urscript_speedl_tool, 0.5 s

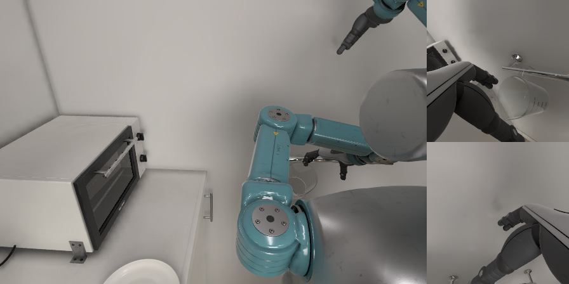R 386 77 780, -41 85 33, 52 -7 85, 96, tips 15 -12 123, 21 106 124, 4 106 125. L 370 448 693, 8 92 38, 80 16 -57, 96, tips 15 11 123, 21 -105 125, 4 -106 125. Camera 613, 0 45 89, 100 0 0

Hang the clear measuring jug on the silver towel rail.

speedl(in_tool([0.000, 0.000, 0.000, 0.00, 0.00, 0.00]), a=5) # right
rq_move(0) # right
set_thumb([0.000, 0.000, 0.000]) # right
set_index([0.000, 0.000, 0.000]) # right
set_middle([0.000, 0.000, 0.000]) # right
speedl(in_tool([0.000, 0.002, -0.025, -0.01, -0.03, 0.00]), a=5) # left
rq_move(0) # left
set_thumb([0.000, 0.000, 0.000]) # left
set_index([0.000, 0.000, 0.000]) # left
set_middle([0.000, 0.000, 0.000]) # left
